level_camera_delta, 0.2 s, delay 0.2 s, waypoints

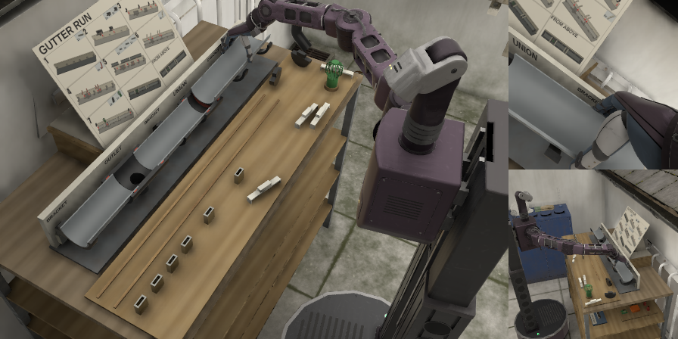R -38 998 1330, -7 99 -12, -88 0 48, 80, tips 12 -9 103, 17 84 106, 3 82 105, -10 82 102, -23 80 90. Base. Camera 1116, 1 75 66, 100 -2 0

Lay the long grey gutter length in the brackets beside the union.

R501520500500500500485t500519503i500491502m500496500r500496501l500501500 B500500500
